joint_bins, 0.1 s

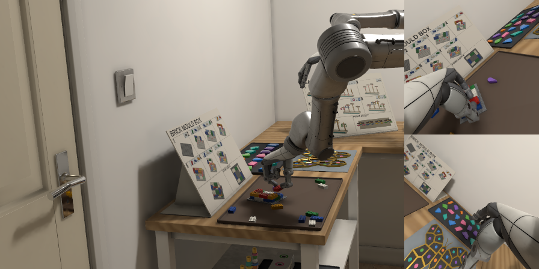R joints 34 103 -27 112 -93 58 -149, 526 -421 297, 0 0 -100, 100 0 0, 104, tips 9 -10 133, 25 112 135, 7 113 135, -11 113 131. L joints 89 45 -124 107 12 -33 117, 639 68 41, 2 -8 -100, -92 39 -5, 1, tips 18 -38 123, 19 -64 124, 7 -48 72, -11 -45 64. Torso joints 723. Camera 469 1637 528, 24 -95 -19, -97 -23 -6

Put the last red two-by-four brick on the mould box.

128 128 128 128 128 128 128 255 128 128 128 128 128 128 128 128 128 128 128 128 133 125 124 125 139 135 125 0 128 128 128 128 128 128 128 128 128 128 128 128 128
